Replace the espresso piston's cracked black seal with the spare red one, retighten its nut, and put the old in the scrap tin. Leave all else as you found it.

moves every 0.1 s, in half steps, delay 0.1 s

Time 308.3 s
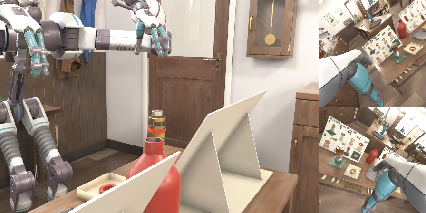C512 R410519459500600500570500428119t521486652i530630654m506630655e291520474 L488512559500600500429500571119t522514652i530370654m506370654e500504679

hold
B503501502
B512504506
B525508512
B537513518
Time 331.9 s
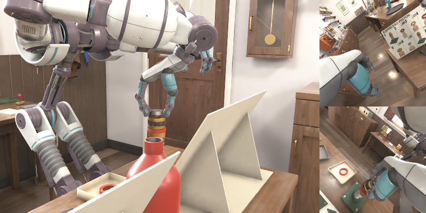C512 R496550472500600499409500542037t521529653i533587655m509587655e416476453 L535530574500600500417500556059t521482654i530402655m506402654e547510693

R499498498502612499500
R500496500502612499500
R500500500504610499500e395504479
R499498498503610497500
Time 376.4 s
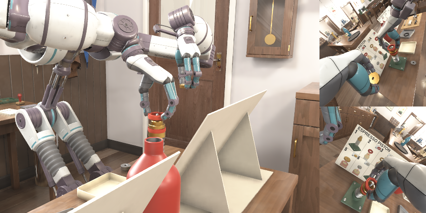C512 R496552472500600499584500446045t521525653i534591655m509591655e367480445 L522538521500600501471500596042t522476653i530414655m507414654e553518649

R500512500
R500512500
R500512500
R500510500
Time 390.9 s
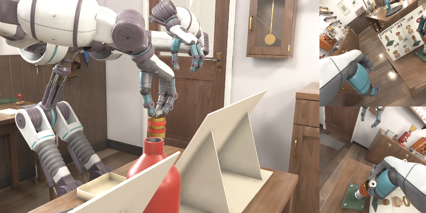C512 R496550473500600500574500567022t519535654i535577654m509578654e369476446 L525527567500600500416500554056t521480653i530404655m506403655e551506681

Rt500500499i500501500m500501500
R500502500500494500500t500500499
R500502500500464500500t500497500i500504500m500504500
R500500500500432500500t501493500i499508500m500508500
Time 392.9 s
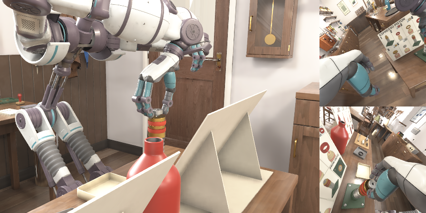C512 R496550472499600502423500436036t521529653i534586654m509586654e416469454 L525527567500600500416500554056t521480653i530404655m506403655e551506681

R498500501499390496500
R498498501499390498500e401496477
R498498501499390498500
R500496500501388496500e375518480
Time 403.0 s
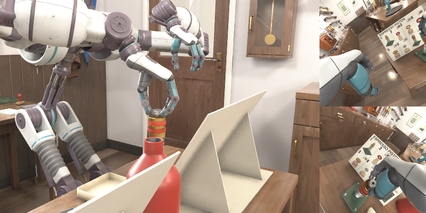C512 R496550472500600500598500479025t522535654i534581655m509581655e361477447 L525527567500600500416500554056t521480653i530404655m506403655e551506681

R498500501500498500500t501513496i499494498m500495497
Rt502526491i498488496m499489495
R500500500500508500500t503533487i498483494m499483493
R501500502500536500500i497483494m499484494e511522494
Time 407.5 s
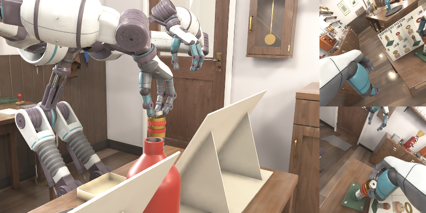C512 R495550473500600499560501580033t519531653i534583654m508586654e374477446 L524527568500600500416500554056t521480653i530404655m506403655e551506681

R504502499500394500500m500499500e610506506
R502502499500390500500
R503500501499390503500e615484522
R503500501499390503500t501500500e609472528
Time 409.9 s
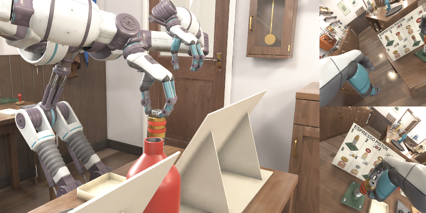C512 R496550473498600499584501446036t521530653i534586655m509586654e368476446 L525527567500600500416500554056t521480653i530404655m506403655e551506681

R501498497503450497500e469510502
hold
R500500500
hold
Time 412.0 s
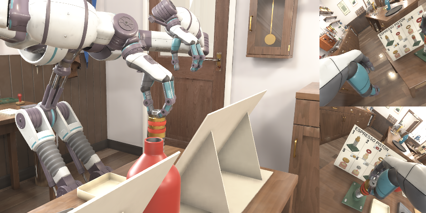C512 R496550473500600501576500435021t522538653i533579655m509579654e369480445 L525527567500600500416500554056t521480653i530404655m506403655e551506681

R499502498497604503500
R499502498498610505500e630476516
R500502500500610506500e625468525
R498502501500610506500e616442536
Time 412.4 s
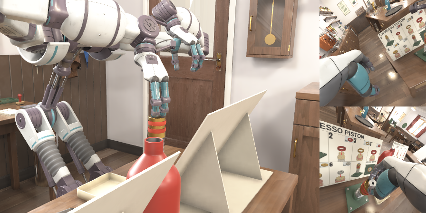C512 R496550473501600501509501400020t522537653i535578655m509578654e393476447 L525527568500600500416500554056t521480653i530404655m506403655e551506681

R497502499498610507500e601456535
R497502499498610505500e584486528
R497502499499610504500
R495502498501610504500
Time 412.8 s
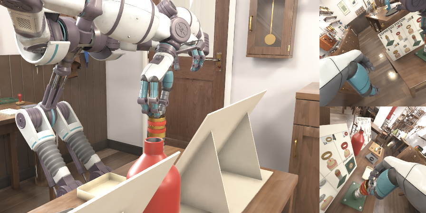C512 R497550473501600500433501426020t522537653i535578654m509578654e413468453 L525527568500600500416500554056t521480653i530404655m506403655e551506681

R495502498503610503500e525522504
R496502499503610503500t503534487i496484495m499486495
R496502499501610502500
R496502499503608501500e476518487
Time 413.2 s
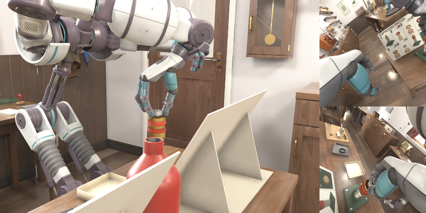C512 R497550473500600500400500499020t522536653i535577654m509577654e419473454 L525527567500600500416500554056t521480653i530404655m506403655e551506681

R496502499503608501500
R496502501502610499500
R496500501502612499500e419510475
R496500499503610497500
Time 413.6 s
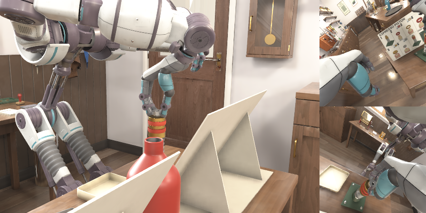C512 R496550472499600499431501572020t521536653i534577655m509577654e412477451 L525527567500600500416500554056t521480653i530404655m506403655e551506681

R496500501503610497500
R496500501501610497500e385504480
R496500501501610497500
R498500501501606496500t506535486i497485494m500486493e384492494
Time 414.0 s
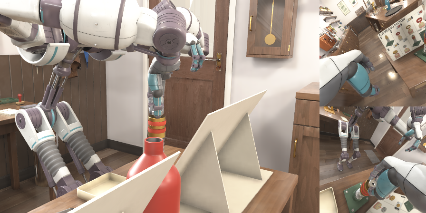C512 R496550472498600499506501600020t520536653i534576655m508578655e392477446 L525527567500600500416500554056t521480653i530404655m506403655e551506681

R498500501501598496500
R498500501501582496500
R498498501501546496500
R498498501501514496500
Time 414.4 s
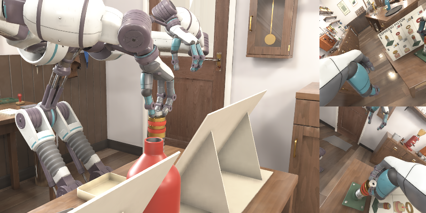C512 R496551472498600500570501572020t519537653i534577654m509579654e372475446 L525527567500600500416500554056t521480653i530404655m506403655e551506681

Rt508534487m499483493
hold
Rt505523493i498489497m499489496
Rt501505499i499497499m500497499
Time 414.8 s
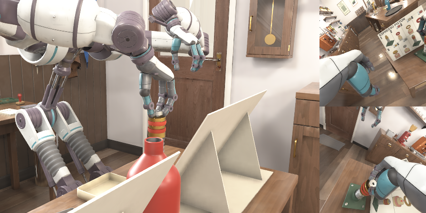C512 R496551472500600500574500567020t520537653i534577654m509579654e369475446 L525527567500600500416500554056t521480653i530404655m506403655e551506681

Rt499500500i500501500m500501500
Rt499500500
Rt500500499m500501500
R500500500i500501500m500501500
R500500500499490498500t501497500i500504500m500503500
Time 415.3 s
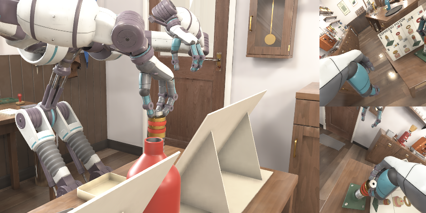C512 R496551473500600500574500567025t518534653i534579655m509582655e369475446 L525527567500600500416500554056t521480653i530404655m506403655e551506681

R500500500500458500500t502494500i500508499m500507499e537504498
R502500499500428500500i500506500
R504500499500408500500t502497500m500504500
R504502499500396500500m500499501e603506505
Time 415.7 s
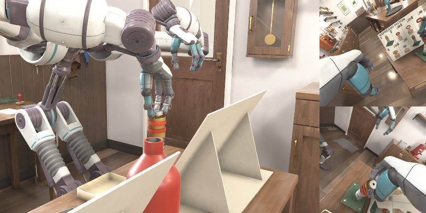C512 R496550473501600500545500589037t520529653i534586654m509588654e376476446 L525527567500600500416500554056t521480653i530404655m506403655e551506681

R503502501500392500500
R503500501498390501500t500501501m500498500
R503500501499390503500e612492523
R503500501499390503500
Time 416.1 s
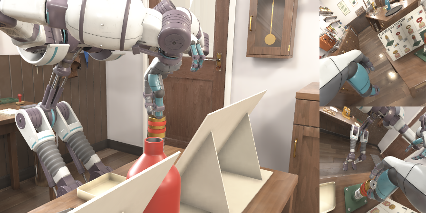C512 R496551472502600501466500594037t521529653i534586655m509587655e397478447 L525527567500600500416500554056t521480653i530404655m506403655e551506681

R503500501496390501500
R503500501496390501500e570478526
R501500502496392501500e558458528
R500498500496392501500
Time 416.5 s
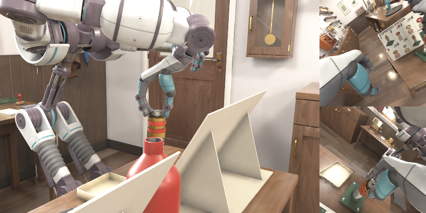C512 R496551472501600502408500540036t521530654i534586655m509586655e415476452 L525527567500600500416500554056t521480653i530404655m506403655e551506681

R500500500496390501500
R502500499497390499500e502480506
R500500500497390499500
R498498501497390499500t500500499e468476494
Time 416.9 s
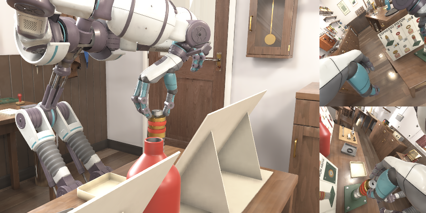C512 R496551472500600502408501461036t521530654i534586655m509586655e419470455 L525527567500600500416500554056t521480653i530404655m506403655e551506681

R500498500497390499500
R501498502499390496500e436478486
R498502501499390496500
R498498501499390496500
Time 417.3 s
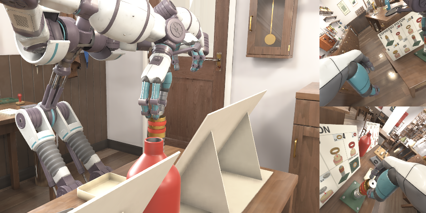C512 R496551473499600501465500406036t521530653i534586655m509586655e410466453 L525527567500600500416500554056t521480653i530404655m506403655e551506681

R498498501501390496500e384506477
R500498500501390496500
R500496500501394496500
R498498501501398496500e380536489
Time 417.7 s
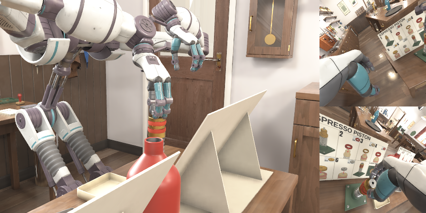C512 R496551473498600499544500410036t521530653i534586655m509587655e387467448 L525527567500600500416500554056t521480653i530404655m506403655e551506681

R500498500502406495500
R500496500502416495500
R500498500503424497500e435518501
R500498500503442497500m500497499
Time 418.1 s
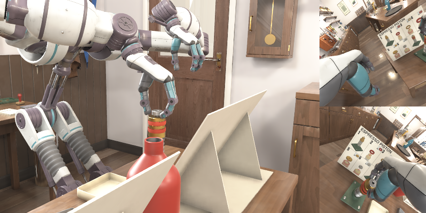C512 R496551472498600498590501457037t521530653i534586655m509588655e367474447 L525527567500600500416500554056t521480653i530404655m506403655e551506681

R500498500503472497500
hold
Rm500497499
Rm500497499
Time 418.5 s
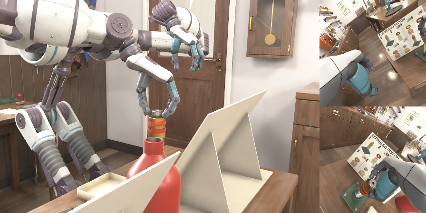C512 R496551472500600499597500475037t521530653i534586655m509588655e362475447 L525527567500600500416500554056t521480653i530404655m506403655e551506681

Rt500502501i500496500m500499500
Rt500503501i500495500
Rt500504501i500495500
Rt500505500i500495500
Rt500506500i499500500
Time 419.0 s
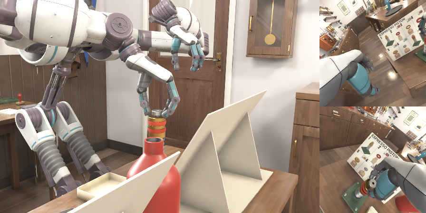C512 R496551472500600500597500475032t521532654i534583655m509588655e362475447 L525527567500600500416500554056t521480653i530404655m506403655e551506681

Rt500506499
Rt500501499i499497499
R500500500t501512497i499491498m500492498
Rt502525492i498484496m500486495
Rt504534487i498480494m499482493
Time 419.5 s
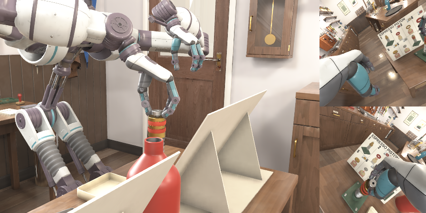C512 R496550473500600500597500475027t521537653i534582655m509587655e362475447 L525527567500600500416500554056t521480653i530404655m506403655e551506681

R498500501500518500500e503512497
R500500500500550500500t504533487i497479493m499489496e525526493
R502500499499574503500i496478493
R501502497499586503500
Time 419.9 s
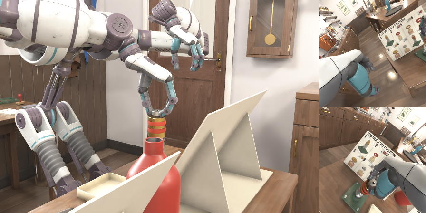C512 R496551473501600500591499459021t522540653i536581655m508581653e363478446 L525527567500600500416500554056t521480653i530404655m506403655e551506681

R501502497499594503500e598472502
R501502497499600504500
R501502496500604506500e627470513
R499502496500606506500
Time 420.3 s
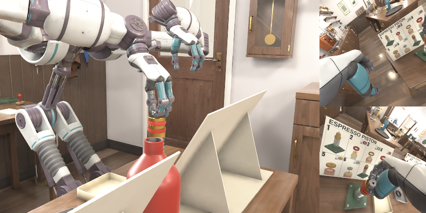C512 R496550473502600501544500410021t522539653i536581655m508581653e381475446 L525527568500600500416500554056t521480653i530404655m506403655e551506681

R497502497498608507500e620478524
R497504497500608506500e614452537
R495504498500608506500e602434545
R495502498502608506500e583460537
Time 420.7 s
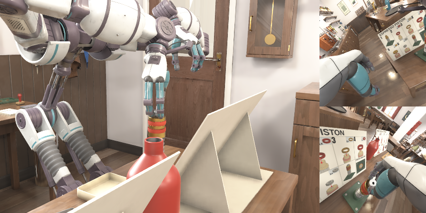C512 R497550473502600500467501406021t523539653i536580655m508580653e406468451 L525527568500600500416500554056t521480653i530404655m506403655e551506681

R495502498502606506500e566472532
R492502496504606505500e548484524
R493502498503608503500
R492502501503608503500m501492497e510518499
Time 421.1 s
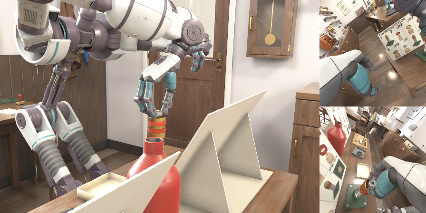C512 R497550472501600499409500458021t523538653i536580655m508579653e420461458 L525527567500600500416500554056t521480653i530404655m506403655e551506681

R492502501505608502500e492522490
R492502501504608501500e473518484
R492502503504608501500e457530475
R494500502504608499500
